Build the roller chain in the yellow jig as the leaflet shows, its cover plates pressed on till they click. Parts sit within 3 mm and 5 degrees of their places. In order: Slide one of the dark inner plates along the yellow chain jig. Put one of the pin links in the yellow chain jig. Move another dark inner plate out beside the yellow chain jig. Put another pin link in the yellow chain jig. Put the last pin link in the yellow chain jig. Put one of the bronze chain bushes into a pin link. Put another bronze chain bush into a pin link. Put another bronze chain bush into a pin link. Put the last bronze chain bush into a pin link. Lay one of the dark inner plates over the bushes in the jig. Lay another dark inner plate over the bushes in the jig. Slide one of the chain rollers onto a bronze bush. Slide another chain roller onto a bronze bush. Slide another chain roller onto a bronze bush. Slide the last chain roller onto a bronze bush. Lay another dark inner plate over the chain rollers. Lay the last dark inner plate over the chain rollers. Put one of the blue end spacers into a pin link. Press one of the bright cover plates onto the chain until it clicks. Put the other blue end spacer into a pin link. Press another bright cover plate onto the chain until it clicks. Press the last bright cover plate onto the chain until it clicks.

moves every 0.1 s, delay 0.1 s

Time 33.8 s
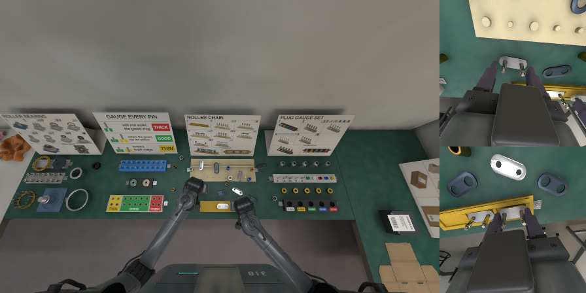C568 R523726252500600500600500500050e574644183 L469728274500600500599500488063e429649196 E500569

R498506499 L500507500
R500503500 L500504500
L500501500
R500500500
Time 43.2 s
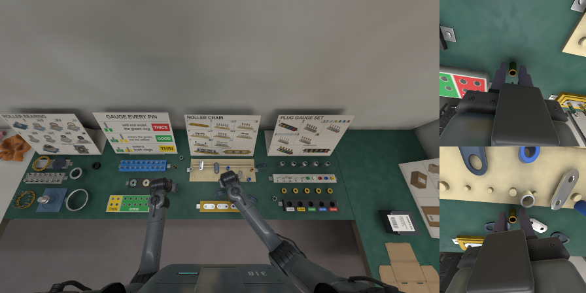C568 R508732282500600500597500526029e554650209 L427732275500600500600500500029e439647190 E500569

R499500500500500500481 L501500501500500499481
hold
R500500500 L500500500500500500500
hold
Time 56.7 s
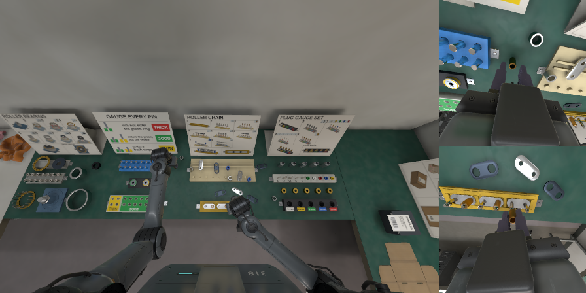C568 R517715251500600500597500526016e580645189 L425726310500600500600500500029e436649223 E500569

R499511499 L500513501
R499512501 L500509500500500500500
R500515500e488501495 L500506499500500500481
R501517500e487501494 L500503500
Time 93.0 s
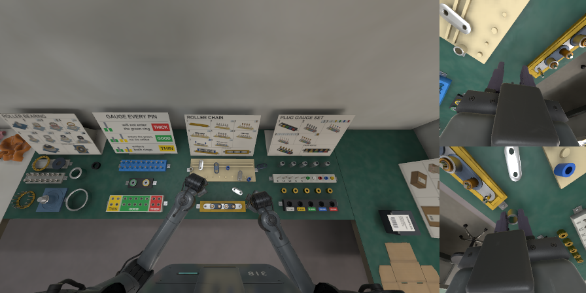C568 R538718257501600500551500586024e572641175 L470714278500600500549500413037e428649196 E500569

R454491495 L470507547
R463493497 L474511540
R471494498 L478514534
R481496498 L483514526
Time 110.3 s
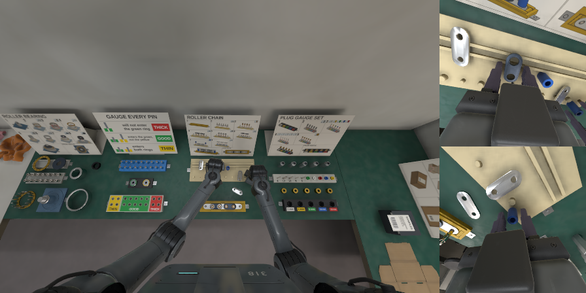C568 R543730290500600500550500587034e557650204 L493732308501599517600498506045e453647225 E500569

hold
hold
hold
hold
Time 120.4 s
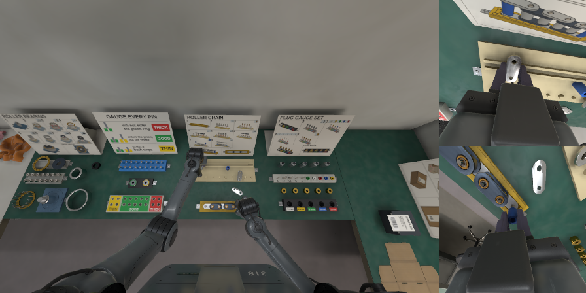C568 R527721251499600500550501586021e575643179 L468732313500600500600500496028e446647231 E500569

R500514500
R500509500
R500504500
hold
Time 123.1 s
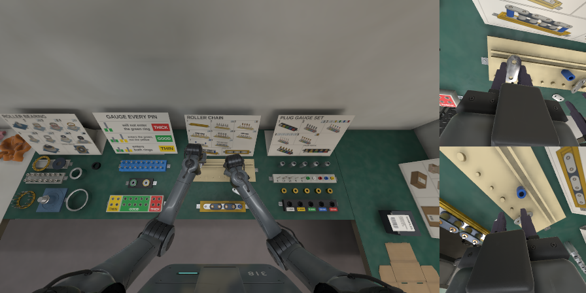C568 R514715298500600499550501586034e553650218 L468718313500600500600500496028e443648228 E500569

R495510518
R498506510
R499503505
hold
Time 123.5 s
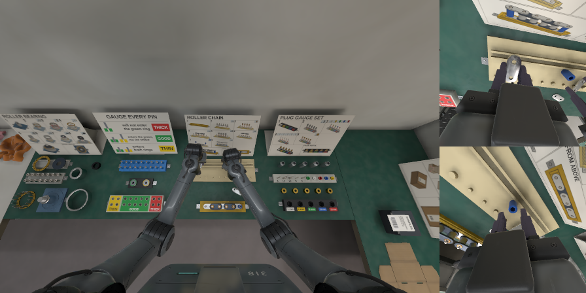C568 R511720307500600500550500586034e548648226 L468718313500600500600500496028e443648228 E500569

L500499500
hold
hold
hold
R500506500
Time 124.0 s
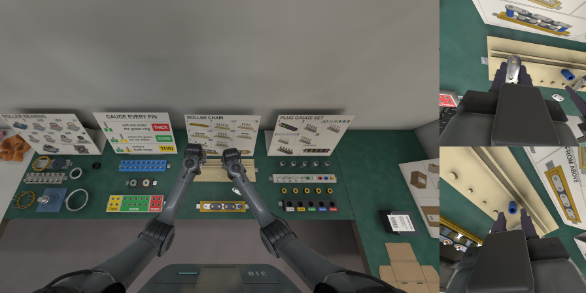C568 R511720307500600500550500586034e547648227 L468718313500600500600500496028e443648228 E500569

R500513500
R500518500
R500519500
R500515500
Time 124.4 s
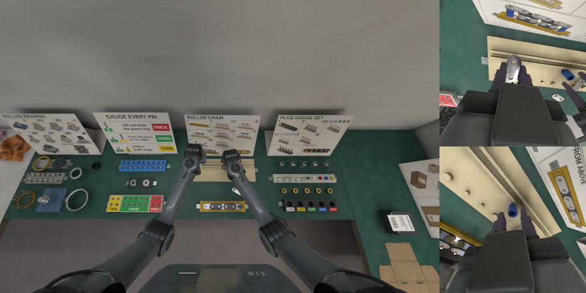C568 R511725307500600500550500586034e546647227 L468718313500600500600500496028e443648228 E500569

R500510500
hold
hold
hold
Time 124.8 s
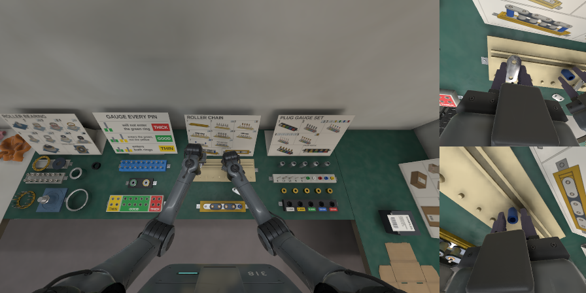C568 R511730307500600500550500586034e545647228 L468718313500600500600500496028e443648228 E500569

R500500499500500500481
hold
hold
hold
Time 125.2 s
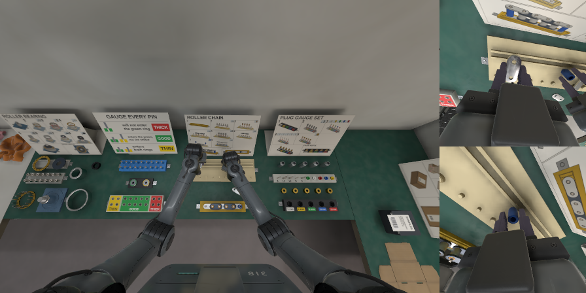C568 R511729307500600500550500586022e545647228 L468718313500600500600500496028e443648228 E500569

hold
hold
R500500500500500500493
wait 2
R500495500 L498500497500502500500
R498488498500499500500 L496500494500506500500
R491483488500497500500 L493500488500512500500
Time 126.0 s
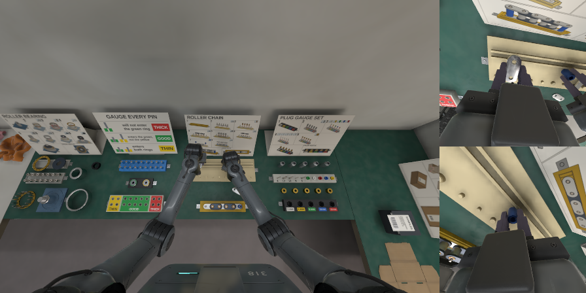C568 R511729307500600500550500586021e545647228 L467718313500600500600500495028e443648227 E500569

R484482476500496500500 L491499482500517500500
R476484463500495500500 L487499476500522500500
R470487454500494500500 L485499473500526500500
R468489450499493500500 L484499472500528500500
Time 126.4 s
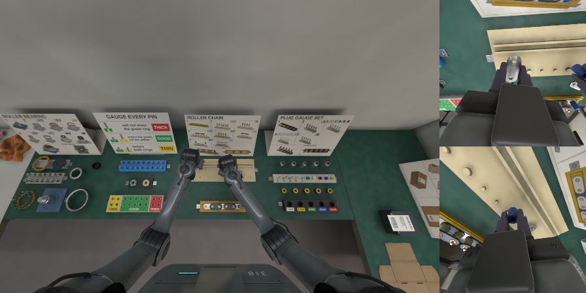C568 R504721297500600501545500589021e549649221 L463718306500600500595500470028e439650219 E500569

R467490450499493500500 L485499472500528500500
R467490452500493500500 L485499473500528500500
R468490453500493500500 L484499472500529500500
R471490457499494501500 L484499472500529500500
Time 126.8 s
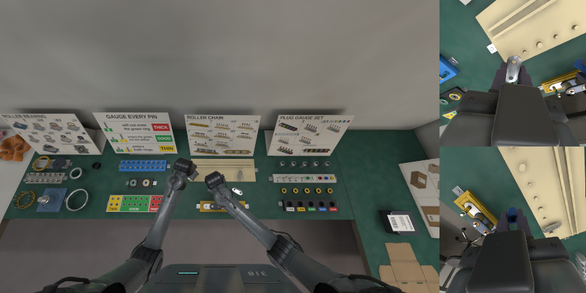C568 R490716276500600501536499593021e554650213 L456717293500600501574500433028e434650206 E500569

R476492462499495501500 L484499472500528500500
R480493470499496500500 L485499472500527500500
R485495477500497500500 L486499473499527500500
R490496485500498500500 L486499476499524500500
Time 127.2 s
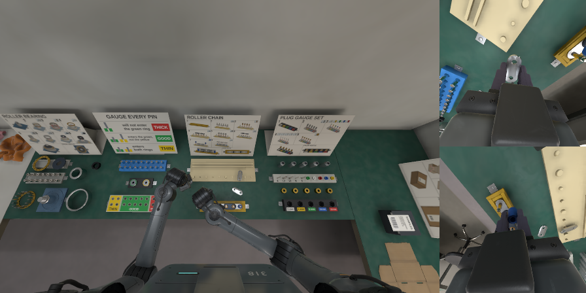C568 R479713259500600500528500596021e555650212 L450717281501600501539500408028e432648193 E500569

R494498492 L489499480500521500500
R497499497 L491499484500517500500
L492499487500512500500
L495499491500507500500
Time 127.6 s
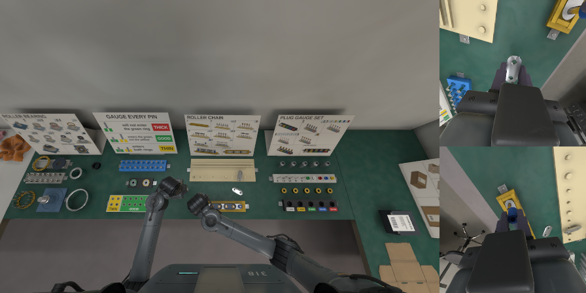C568 R475711254500600500527500596021e554650212 L444716271501600500506500400028e431646185 E500569

L497500494500504500500
L498500497
hold
hold
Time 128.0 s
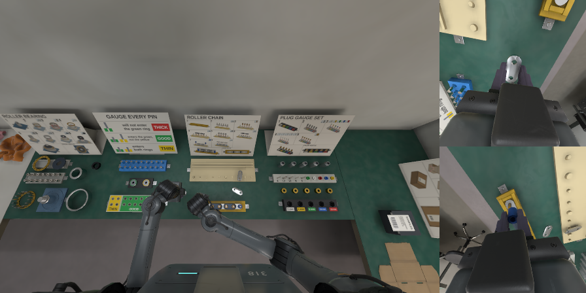C568 R476711254500600500527500596021e554650212 L443716268501600500499500400028e431645183 E500569

hold
hold
R502502496
R504505492
R505510491
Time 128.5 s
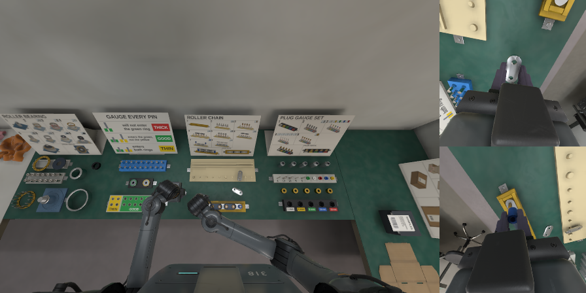C568 R476712253500600500526500596021e555650212 L443716268501600500499500400028e431645183 E500569

R504512494
R502512497
R500511499500500501500
R500512500e493500494
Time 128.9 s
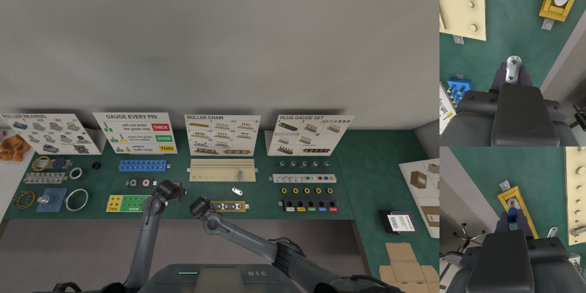C568 R477717251499600500527500596021e556650209 L443716268501600500499500400028e431645183 E500569

R500515500
R500517500
R500516500
R500513500
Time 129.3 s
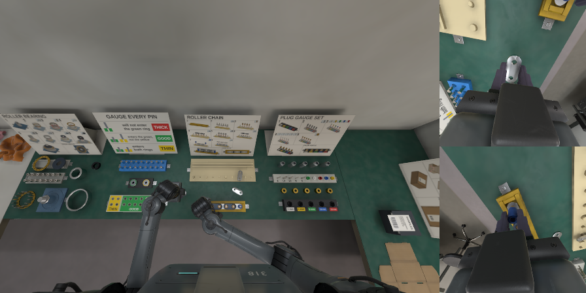C568 R477724251499600500526500596021e553650207 L443716268501600500499500400028e432645183 E500569

R500508500
R500503500
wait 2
R501501500500500500510
R501501500500500500508
hold
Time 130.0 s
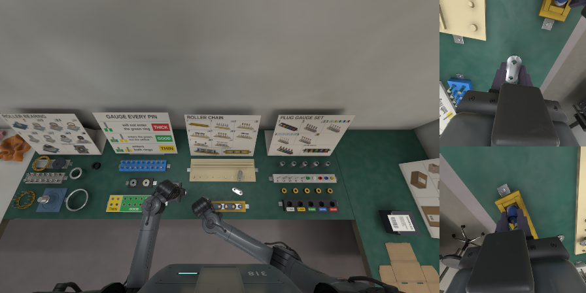C568 R477727251499600500527500596021e552650206 L443716268501600500499500400028e432645183 E500569

R500500500
hold
hold
hold
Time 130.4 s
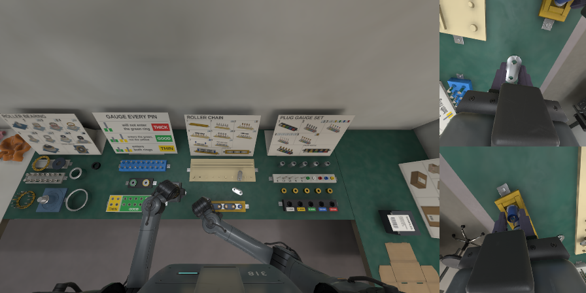C568 R477727251499600500527500596029e552650206 L443716268501600500499500400028e432645183 E500569

hold
hold
R500500500
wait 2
R500493500
R500485500
R502473501
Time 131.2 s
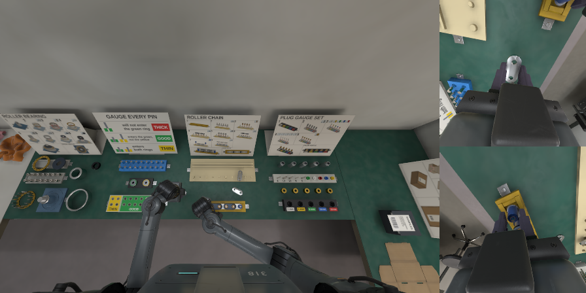C568 R477726251499600500527500596029e552650206 L443716268501600500499500400028e432645183 E500569

R505465504500503499512 L501500500
R516469515499514499500 L506500500
R528479525499525499500 L514500499
R536490531498530498500 L527500498
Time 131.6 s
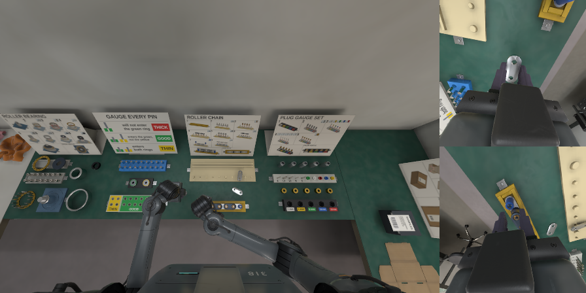C568 R479714252499600500531500595029e558650210 L443716268501600500499500400028e431645183 E500569

R539497533498531498500 L538500498
R539500533499531498500 L543499498
R539501533499531497500 L544499498
R540501534499531497500 L539500498
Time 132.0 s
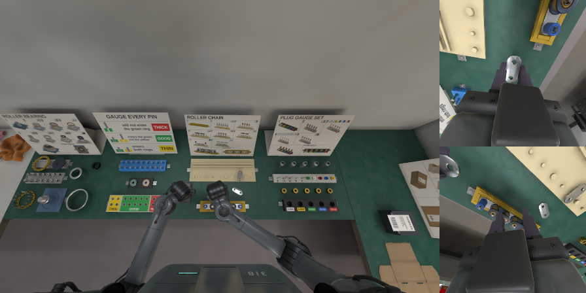C568 R495710266500600498570501572041e561650211 L456716267500600500499500400028e425646186 E500569

R539501535499531498500 L530500498
R537506533499531498500 L520500498
R535512531499530498500 L512500499
R531517528499527498500 L505500500
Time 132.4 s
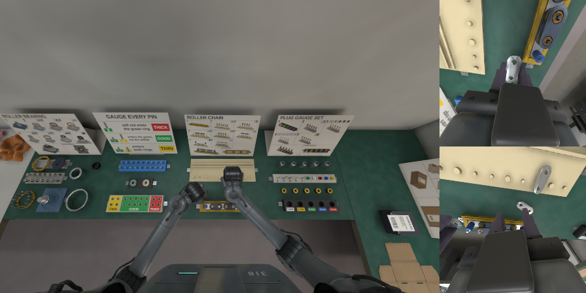C568 R514711282502600494597500526041e560650214 L472716266501600500499500400028e423647193 E500569

R526519523499524499500
R520518518500520499500
R515514513500515498500 L500499499
R511510509500509499500
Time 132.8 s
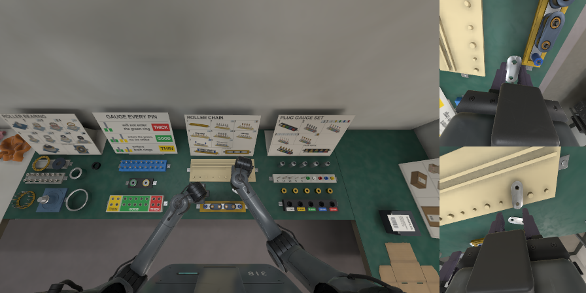C568 R526719293501600492599498488041e552650217 L474716266501600500499500400028e424647193 E500569

R507506506500504500500 L500500500
hold
R500501501
hold
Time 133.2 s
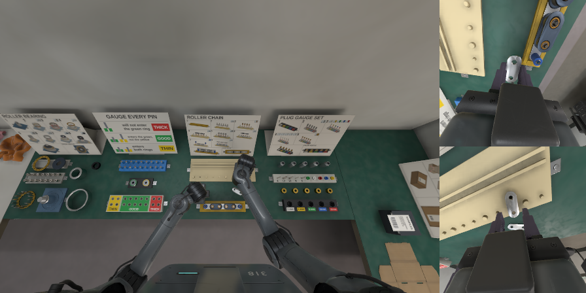C568 R529722295501600491598497479041e549649219 L474716266501600500499500400028e424647193 E500569

hold
hold
hold
Re505500498
Re509501495
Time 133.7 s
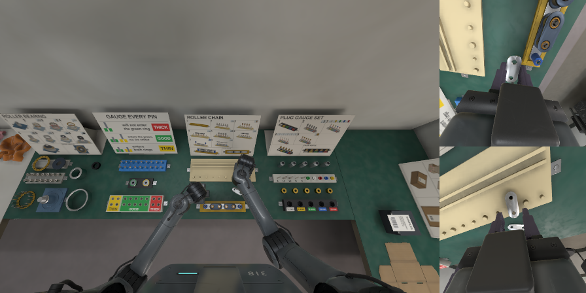C568 R529722295501600492598497480041e549649219 L474716266501600500499500400028e424647193 E500569

R501499500e510501494
Re508501494
hold
Re506500496
